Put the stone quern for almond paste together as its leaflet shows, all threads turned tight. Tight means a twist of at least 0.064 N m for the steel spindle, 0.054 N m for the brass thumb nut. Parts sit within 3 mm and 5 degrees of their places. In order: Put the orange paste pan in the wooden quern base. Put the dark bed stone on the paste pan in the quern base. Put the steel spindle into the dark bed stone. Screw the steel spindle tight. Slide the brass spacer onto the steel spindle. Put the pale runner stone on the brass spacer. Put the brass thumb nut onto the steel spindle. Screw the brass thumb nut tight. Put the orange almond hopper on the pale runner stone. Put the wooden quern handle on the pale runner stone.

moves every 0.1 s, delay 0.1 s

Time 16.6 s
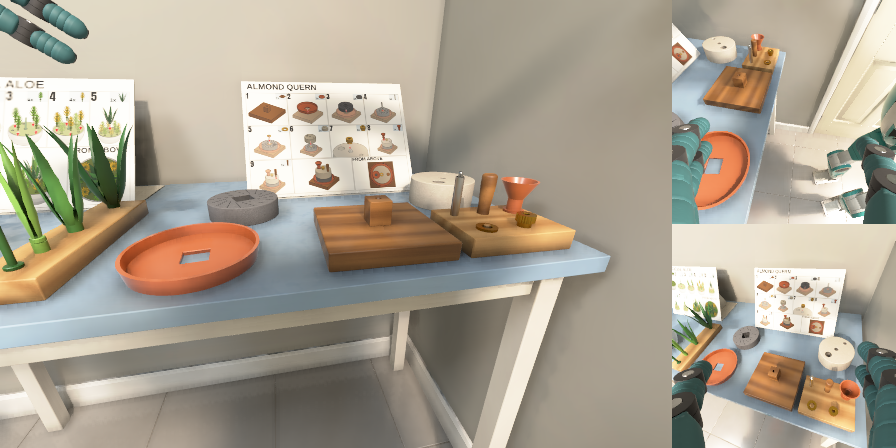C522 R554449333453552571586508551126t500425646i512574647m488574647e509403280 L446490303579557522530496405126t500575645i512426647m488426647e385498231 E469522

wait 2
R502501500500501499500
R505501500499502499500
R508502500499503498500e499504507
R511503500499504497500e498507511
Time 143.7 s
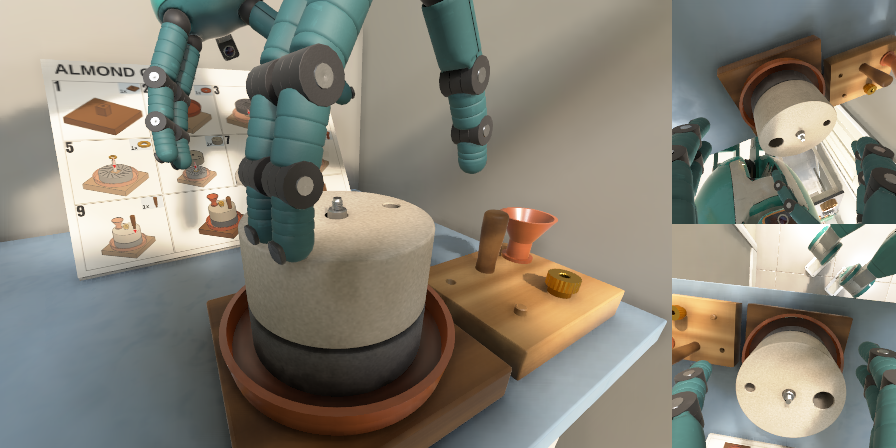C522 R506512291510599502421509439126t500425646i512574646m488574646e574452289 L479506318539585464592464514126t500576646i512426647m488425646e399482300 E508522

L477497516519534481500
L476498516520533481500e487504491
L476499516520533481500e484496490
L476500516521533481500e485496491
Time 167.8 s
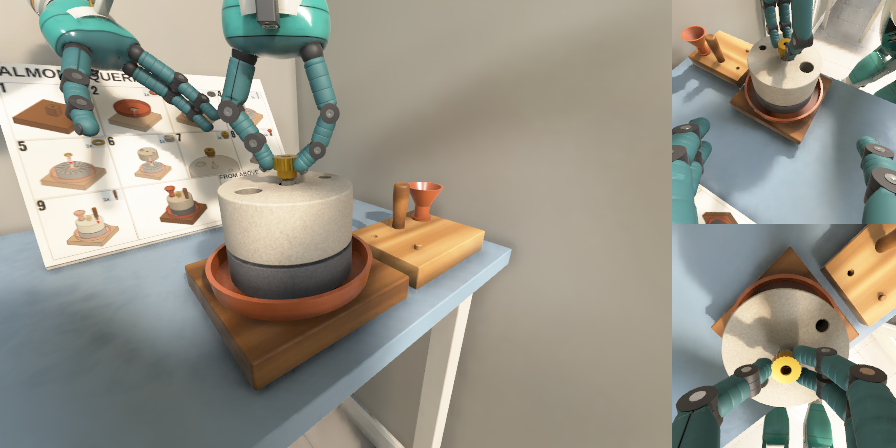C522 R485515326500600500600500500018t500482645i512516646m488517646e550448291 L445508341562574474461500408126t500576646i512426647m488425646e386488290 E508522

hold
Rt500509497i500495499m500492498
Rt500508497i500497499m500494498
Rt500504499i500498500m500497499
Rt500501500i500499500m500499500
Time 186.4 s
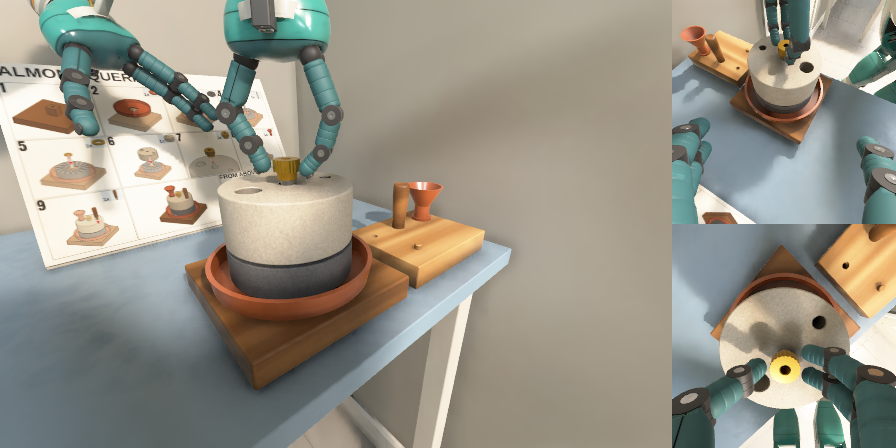C522 R485515326500600500600500491031t500476645i512524647m488524647e550450291 L445507341562574474461500408126t500576646i512426647m488425646e386488290 E508522

R500500499500448500500
R500500499500447500500
R501500500500446500500e502504501
R501500500500446500500
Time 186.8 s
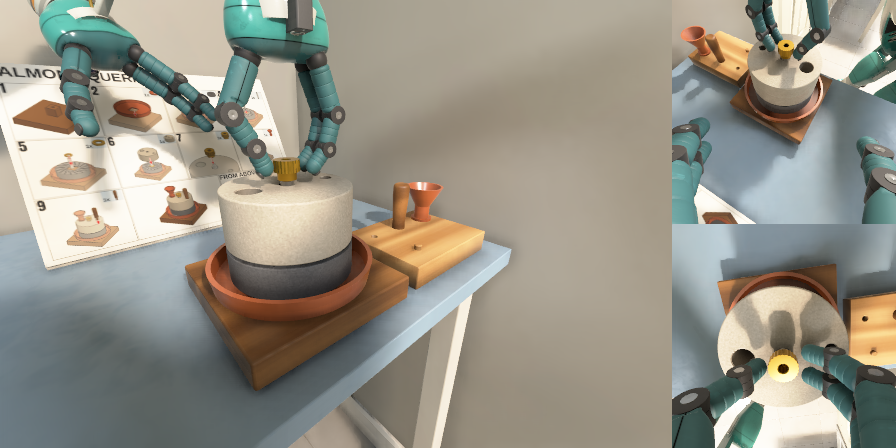C522 R486516326501600500577500564031t500476645i512524647m488524647e551452292 L445508341562574474461500408126t500576646i512426647m488425646e386488290 E508522

R501500500500446500500
R500500500500446500500
R500500500500446500500e501503500
R501500500500447500500
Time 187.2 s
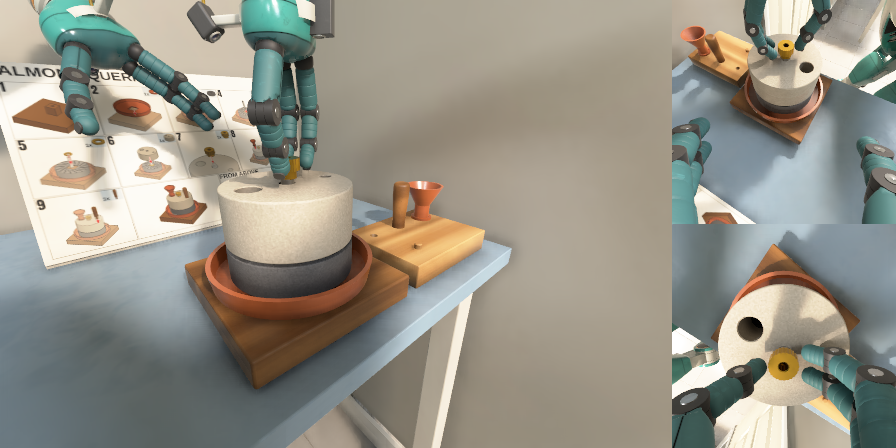C522 R486515326501600500507500600031t500476645i512524647m488524647e551454292 L445507341562574474461500408126t500576646i512426647m488425646e386487290 E508522

R501500501500447500500
R500501501500446500500e501504500
R500500501500446500500
R500499500500446500500
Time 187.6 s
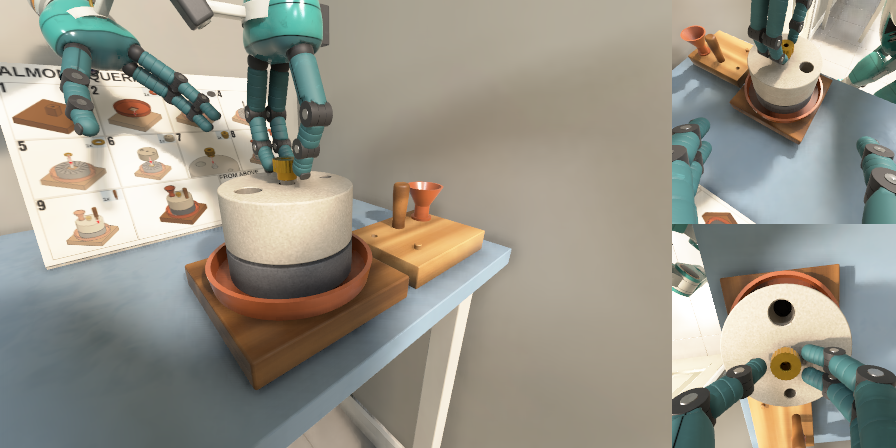C522 R486516326501600500434501575031t500476645i512524647m488524647e552456292 L445508341562574474461500408126t500576646i512426647m488425646e386488290 E508522

R500500500500447500500e502503500
R500500501500447500500
R500500501500446500500
R499500500500446500500e500502500
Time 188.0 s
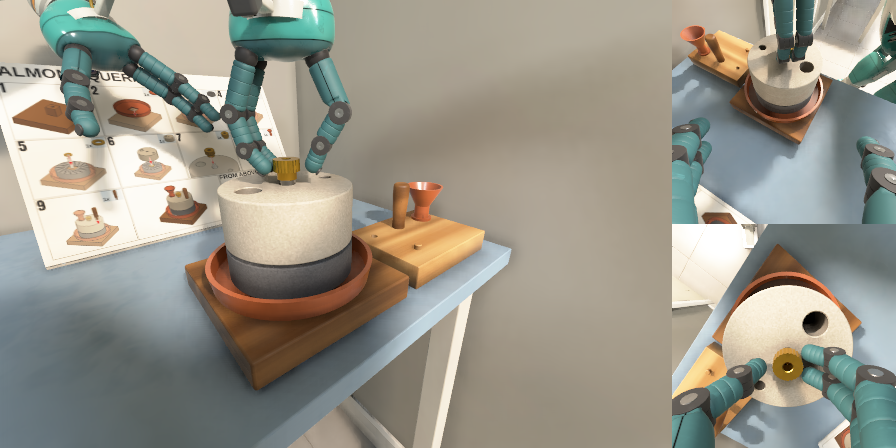C522 R486515326501600500401501515031t500476645i512524647m488524647e552458293 L445508341562574474461500408126t500576646i512426647m488425646e386488290 E508522

R499500500500450500500
R500500501500458500500
R500501501500471500500t500504500i500494499m500494499
R500500501500486500500
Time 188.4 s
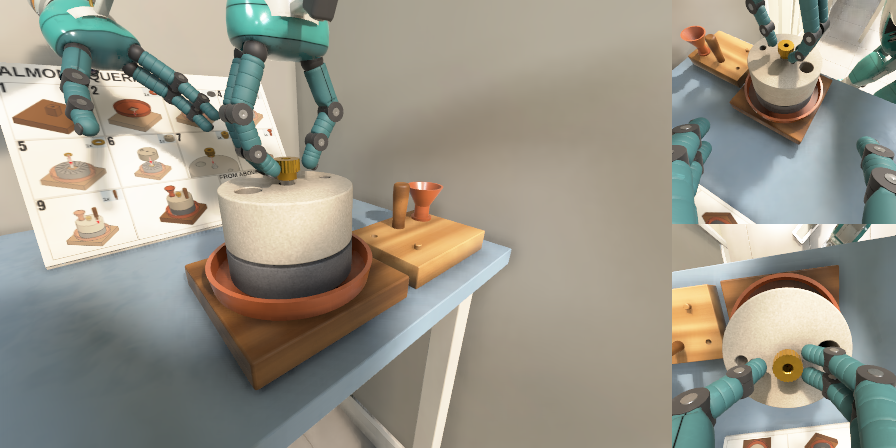C522 R486515327501600500422501437031t500476645i512524647m488524647e552459293 L445507341562574474461500408126t500576646i512426647m488425646e386488290 E508522

Rt500504501i500494500m500494500
Rt500504500i500501500m500499500
Rt500505500i500501500
Rt500506500m500501500
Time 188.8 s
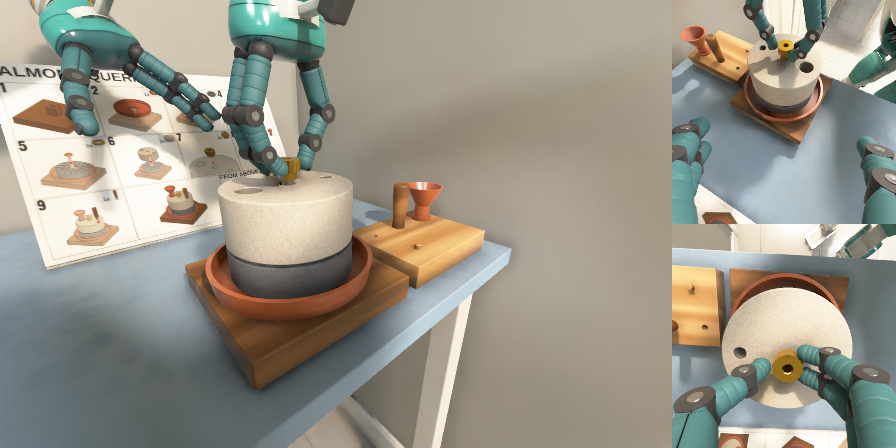C522 R486515327501600500431500428022t500480646i512520647m488520647e551459293 L445507341562574474461500408126t500576646i512426647m488425646e386488290 E508522

Rt500505500
Rt500502499i500497499m500496499
Rt500505497i500492498m500491497
Rt500510495i500489497m500487496
R500500500500508500500t500512495i500489497
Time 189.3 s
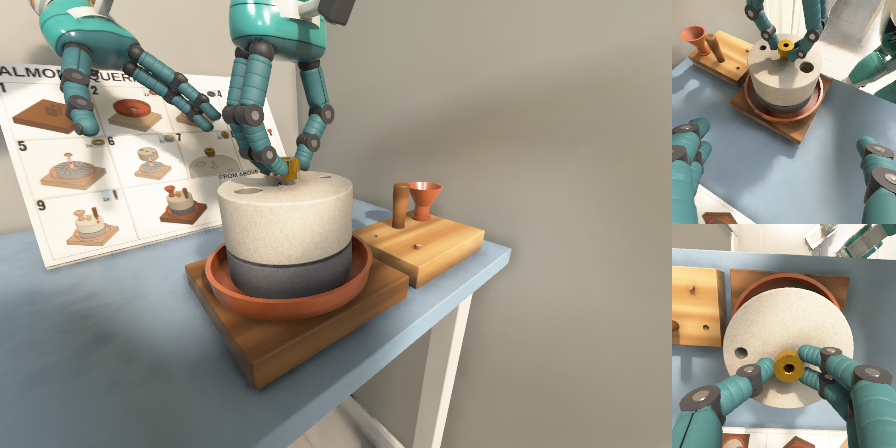C522 R486515327501600500430500428019t500484645i512521647m488520647e551459293 L445507341562574474461500408126t500576646i512426647m488425646e386488290 E508522

R501500500500522500500
R501500500500536500500e502495499
R501500500500546500500
R501500499500551500500
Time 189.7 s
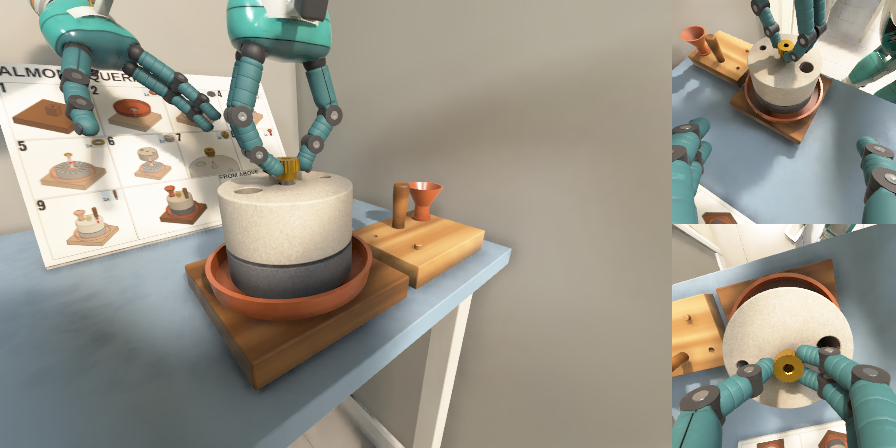C522 R486515327501600500408501460017t500484645i512519646m488519647e552459293 L445507341562574474461500408126t500576646i512426647m488425646e386488290 E508522

R501500499500554500500
R500500500500554500500e500494499
R500500500500554500500
R500500500500554500500
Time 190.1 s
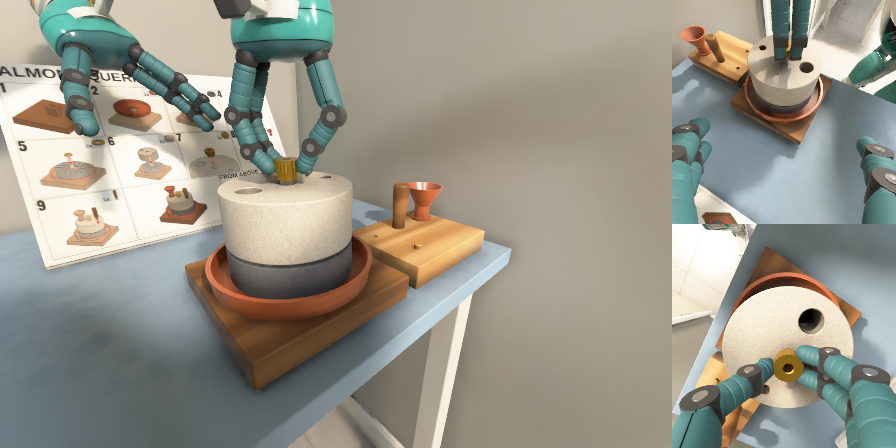C522 R486516326501600500407501537017t500484645i512519646m488518646e552457293 L445507341562574474461500408126t500576646i512426647m488425646e386488290 E508522

R500500500500554500500
R500500501500554500500e499494499
R500500501500554500500
R499500500500554500500m500493498
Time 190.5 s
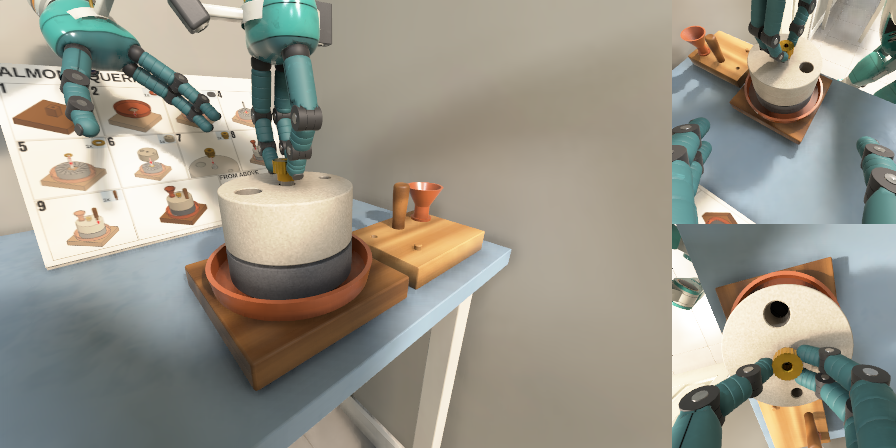C522 R487516326501600500462500592017t500483645i512519647m488515646e552456292 L445508341562574474461500408126t500576646i512426647m488425646e386488290 E508522

R498500500500554500500i500489496m500498499e498495499
R498500501500554500500
R497500501500554501500
R498501502500555500500e498494499
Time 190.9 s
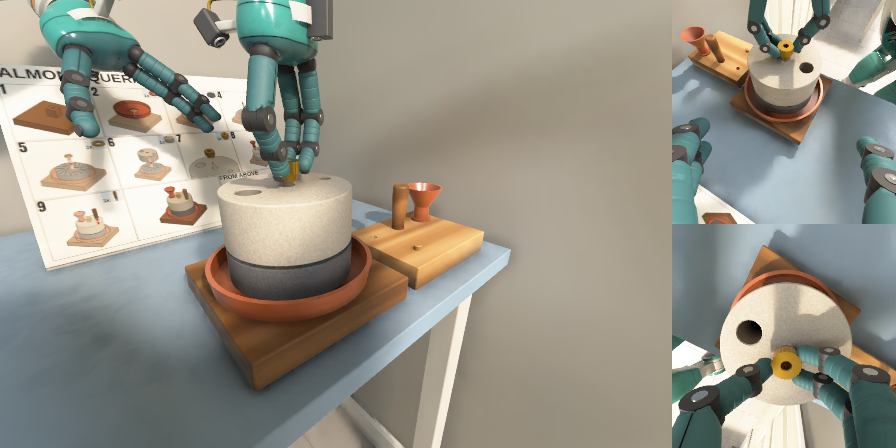C522 R486516325501600500539500592017t500483645i512519646m488515645e551454292 L445508341562574474461500408126t500576646i512426647m488425646e386488290 E508522

R499500502500555500500
R500500503500554500500i500491497m500494498
R501500502500554500500e499493498
R502501501500550500500t500514494i500495498m500491497
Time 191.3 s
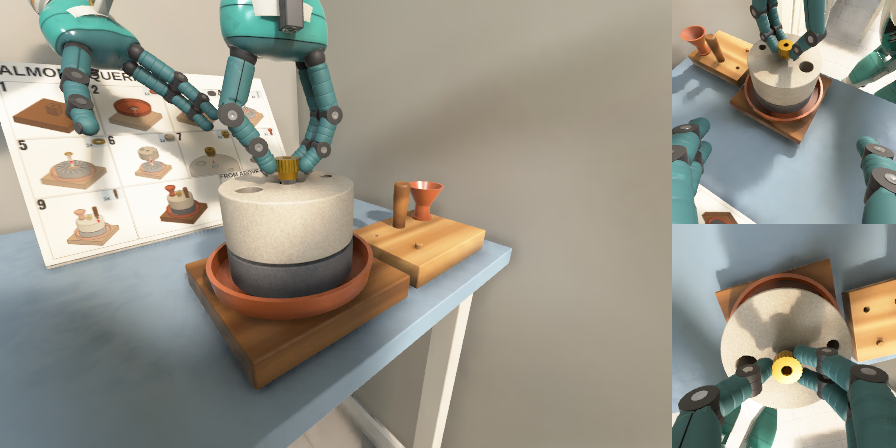C522 R485515326500600500593500536017t500483645i512516645m488518646e551451291 L445507341562574474461500408126t500576646i512426647m488425646e386488290 E508522

R502500500500543500500
R502500500500530500500
R501500499499514499500
R501500498499504499500i500498500m500489497
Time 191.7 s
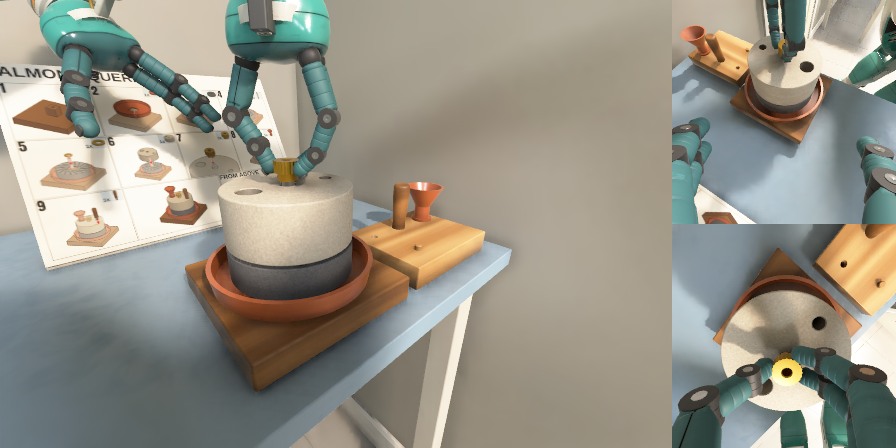C522 R485516327500600501599500483016t500483645i512514645m488519646e550450291 L445508341562574474461500408126t500576646i512426647m488425646e386488289 E508522

hold
R501500498500500500500
Rt500507498i500499500m500494499
Rt500499500i500500499m500499500
Rt500498500i500502500m500501500
Rt500498500i500503500m500503500
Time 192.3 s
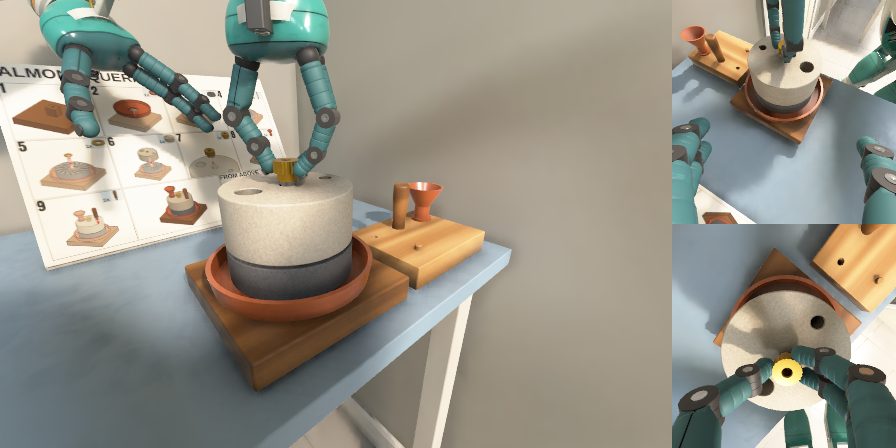C522 R485516327500600500598500482018t500482646i512515645m488520647e550450291 L445508341562574474461500408126t500576646i512426647m488425646e386488289 E508522

Rt500497500i500504500m500504500
Rt500494499i500507500m500506499
Rt500493500i500507501m500503500
Rt500496500
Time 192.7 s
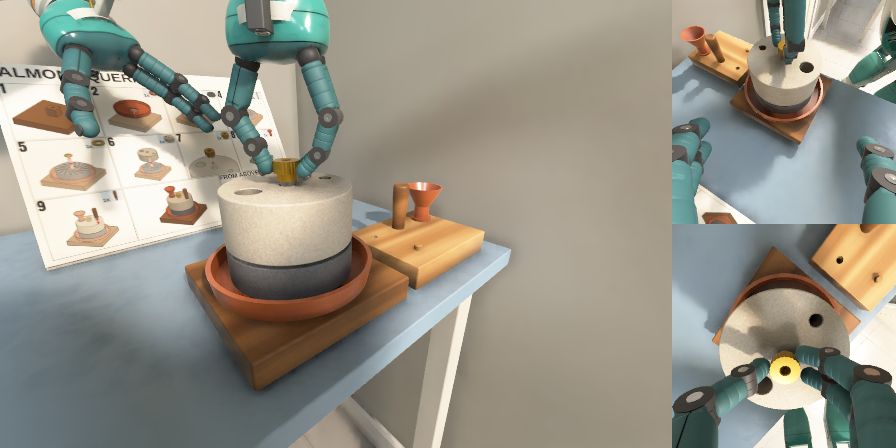C522 R485516326501600500598499482026t500478646i512519645m488523647e550450291 L445508341562574474461500408126t500576646i512426647m488425646e386488290 E508522

hold
hold
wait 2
R500492500 L505500501500498501500t500491500i500508500m500509500
R501482500 L511501502499496502500t500487500i500512500m500513500
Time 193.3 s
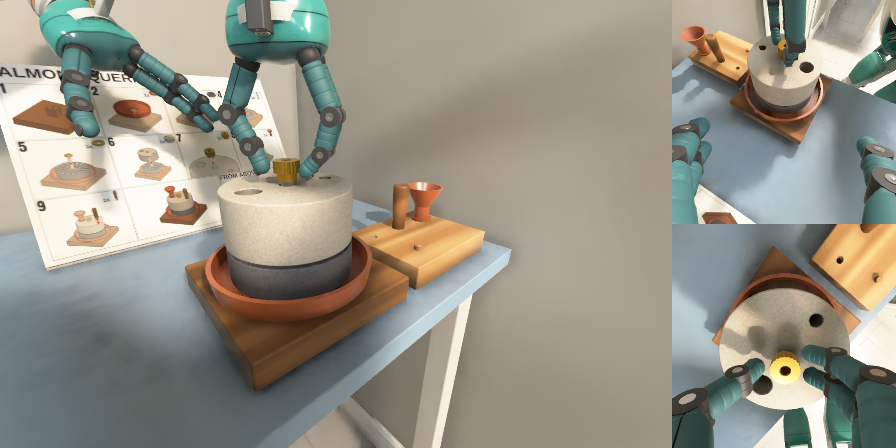C522 R485516326501600500598500482034t500474646i512524646m488525647e550450291 L445508341562574474461500408126t500576646i512426647m488425646e386488290 E508522

R504473500 L521502504499493505500i500511500m500512500
R510471498e509482495 L530503506499490507500t500491499i500510499m500512500
R526472493e525480494 L536504507498487508500t500493500i500511500m500512500
R542477489e543483492 L539504507498485508500t500494500i500511500m500512500
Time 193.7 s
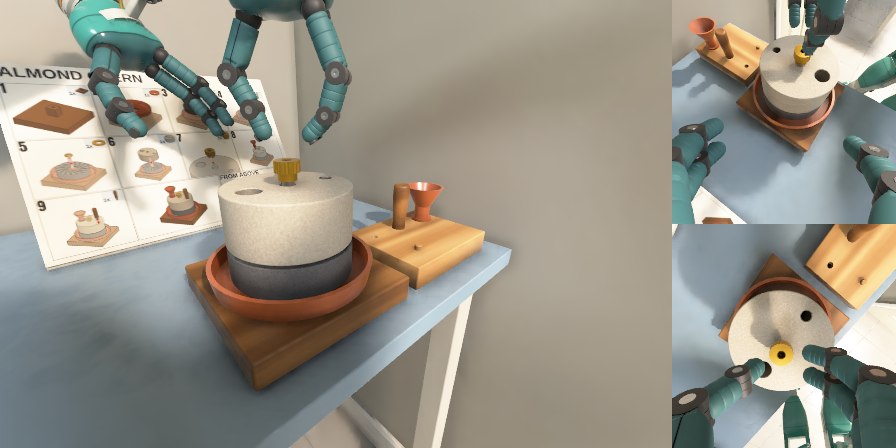C522 R487506326500600500598500482034t500474646i512524646m488525647e552444290 L453509343560578479471497404106t500562646i512439647m488440647e389488292 E508522

R551484488e551488490 L540505507499485507500t500494500i500512500m500512500
R553491487e552492487 L539505507499485507500t500493500i500511500m500512500
R553496486 L539505508499485507500t500493500i500511500m500512500
R553499486 L539504508499484506500t500492500i500512500m500512500
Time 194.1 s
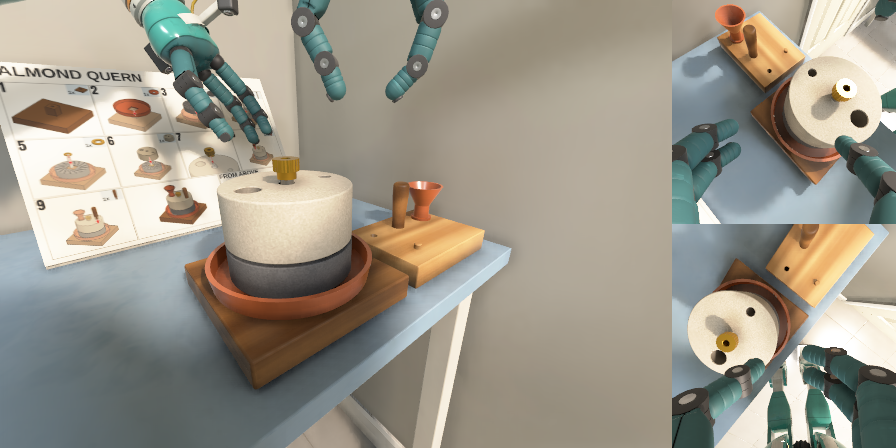C522 R507498321500600500598500482034t500474646i512524646m488525647e572438285 L470510347554584489493492401084t500554646i512453647m488455647e396487297 E508522

R553502487 L539505508500484506500t500491500i500511500m500505500
R550504487 L539505508500484506500t500491500i500505500m500505500
R539505490 L540506507500484505500t500491500i500504500m500503500
R525504494e520499486 L539508507501484505500t500490500
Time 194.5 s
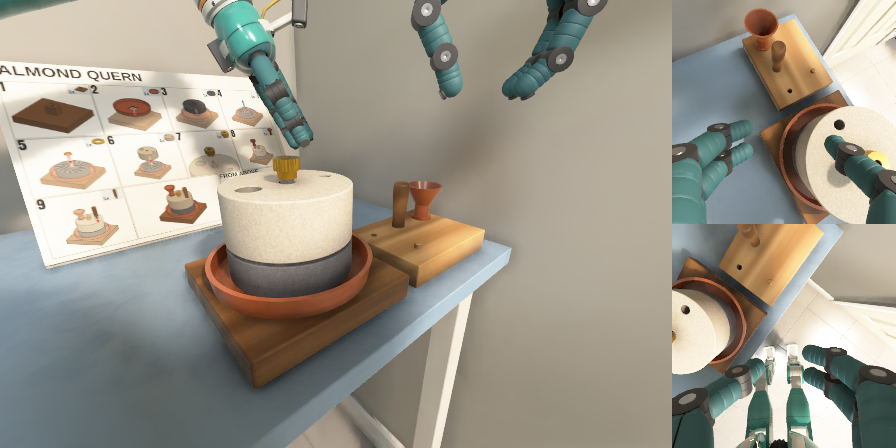C522 R530498315500600500598500482034t500474646i512524646m488525647e593439276 L487513350547588500517491402063t500544646i512465647m488464647e408486303 E508522

R512502497500500499500 L537510508501484505500t500494499i500507499m500506499
L537512508501484504500t500498500i500501500m500501500
L537515507501484503500t500494499i500504499m500505499
L537514508502485503500t500498500i500498500m500498500
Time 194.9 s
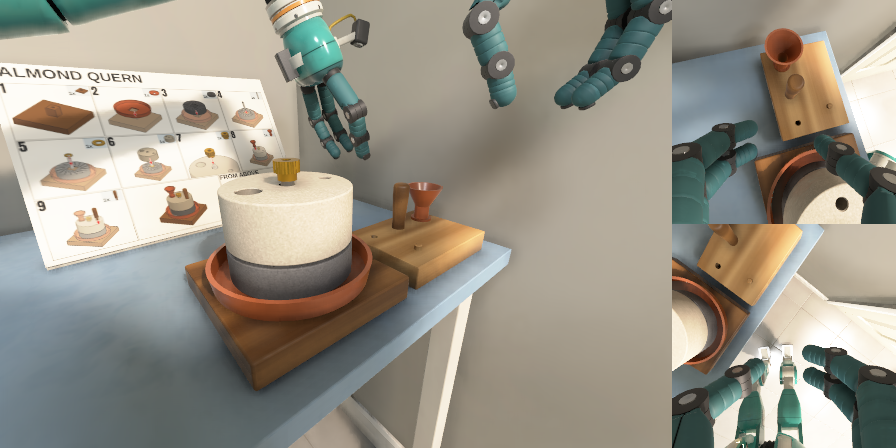C522 R537500313500600500598500482034t500474646i512524646m488525647e599439272 L503517354539592511540494409050t500536645i512469646m488469646e422485307 E508522

L536515508502485503500
L534518507502486502500
L528523505502488502500
L521525504502491501500
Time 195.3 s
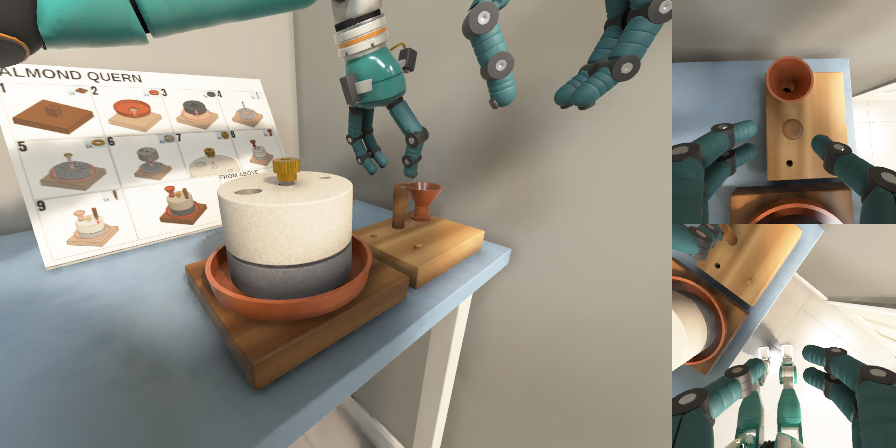C522 R537500313501600500598499482034t500474646i512524646m488525647e598439273 L519525357531593520560498420049t500534645i512468646m488467646e437485308 E508522

L513520503501495500500
R500500500 L506513501501497500500
L503506501
hold
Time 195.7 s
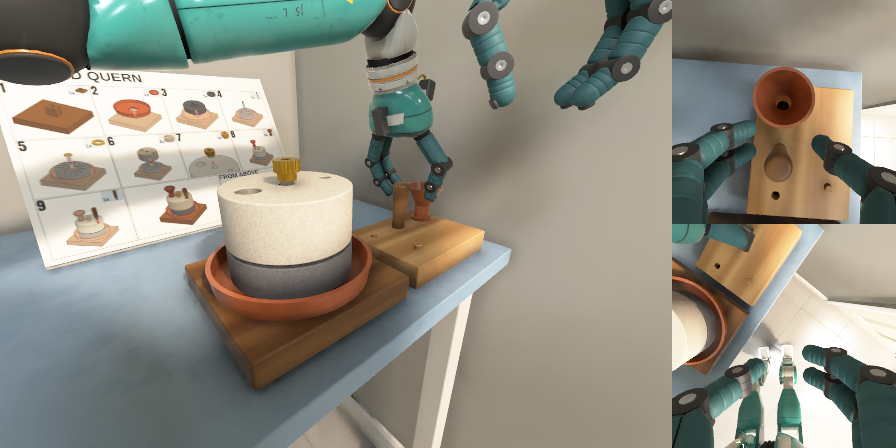C522 R537500313501600500598499482034t500474646i512524646m488525647e598439272 L525533358528593525567500426050t500534645i512467646m488467646e444488307 E508522

L500500500
hold
L500501500
L502503502
L505506505
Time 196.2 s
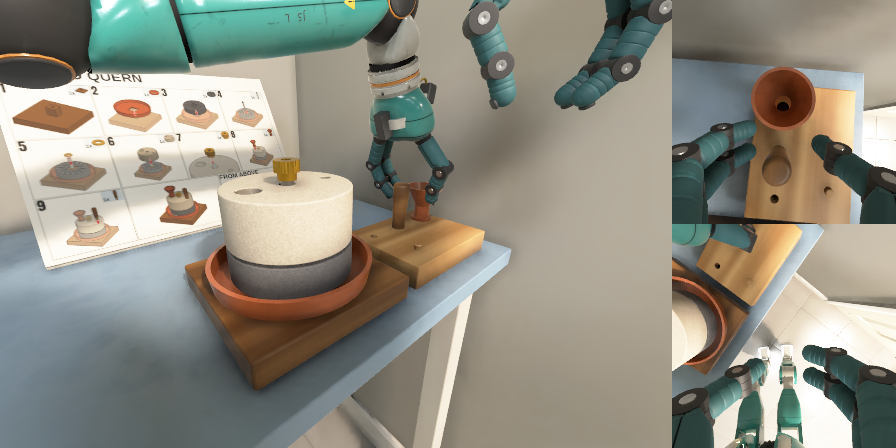C522 R537500313501600500598499482034t500474646i512524646m488525647e598439272 L525534358528593525567500426050t500534645i512467646m488467646e445488307 E508522

L508508507
L508509507
L507509507
L507508507
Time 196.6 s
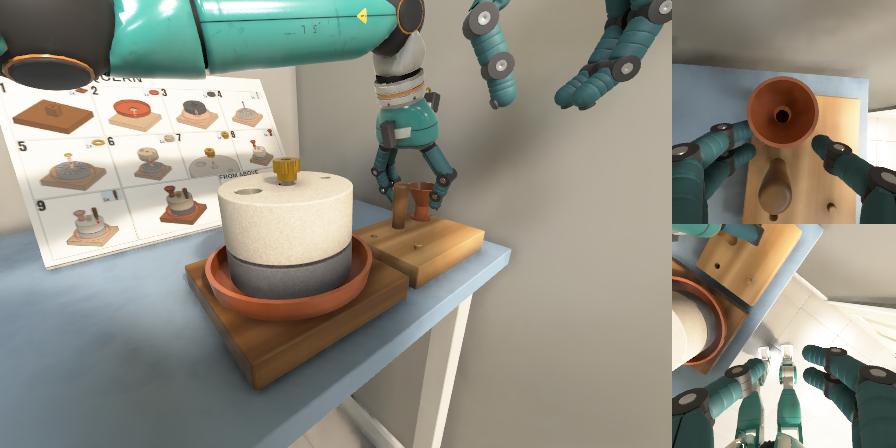C522 R537500313501600500598499482034t500474646i512524646m488525647e598439272 L528537361528593525567500426050t500534645i512467646m488467646e449488306 E508522

L507507506
L506507506
L506507505
L505506505
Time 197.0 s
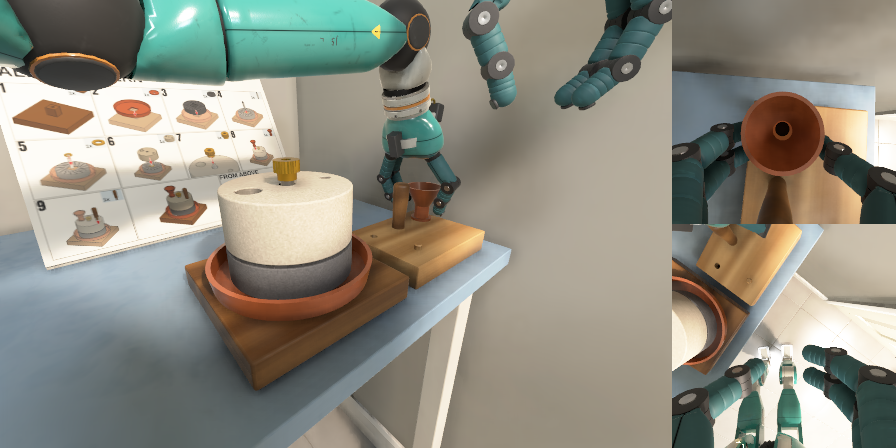C522 R537500313501600500598499482034t500474646i512524646m488525647e598439272 L531540364528593525567500426050t500534645i512467646m488467646e454488305 E508522

hold
L501501501
L500500500
Lt500496500i500504500m500504500
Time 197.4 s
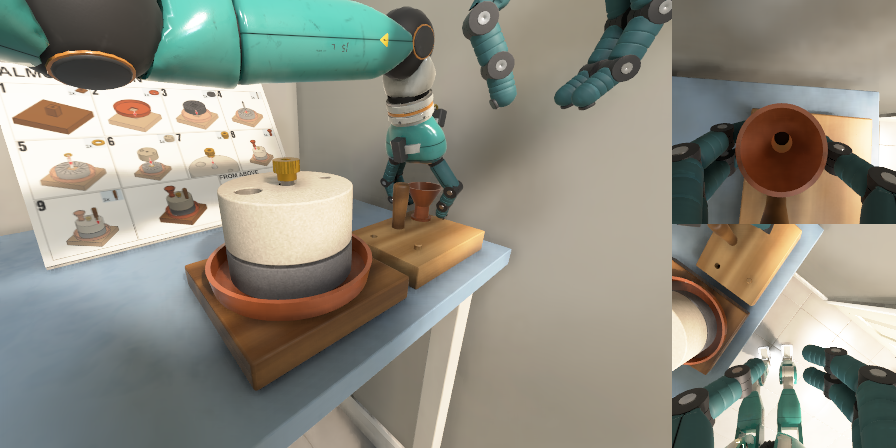C522 R537500313501600500598499482034t500474646i512524646m488525647e598439272 L532542365528593525567500426050t500534645i512467646m488467646e457488305 E508522

Lt500495500i500505500
Lm500504500
Lt500495500i500505500m500504500
Lt500495500i500505500m500504500
Lt500495500m500504500
